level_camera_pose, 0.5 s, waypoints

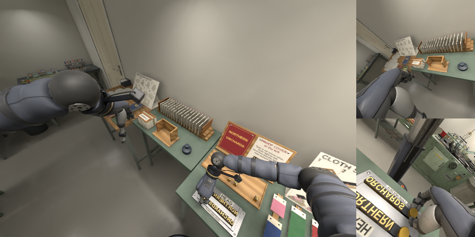R 143 704 208, 1 100 0, -59 1 -80, 18, tips 14 30 124, 24 62 125, 6 63 125, -10 41 58, -21 41 53. L -182 298 307, 0 100 0, 10 0 -100, 96, tips 15 12 123, 21 -106 124, 4 -106 125, -13 -107 122, -28 -104 102. Base. Camera 1618, 0 65 76, 100 0 0
R536676302501600500441501420018t500500500i500500500m500500500r500500500l500500500 L454575327500600500510500400096t500500500i500500500m500500500r500500500l500500500 B500500500

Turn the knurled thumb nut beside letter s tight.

R536676302500600500400500509003t503513496i499495499m500494498r499502498l500501499 L454574327500600500510500400096
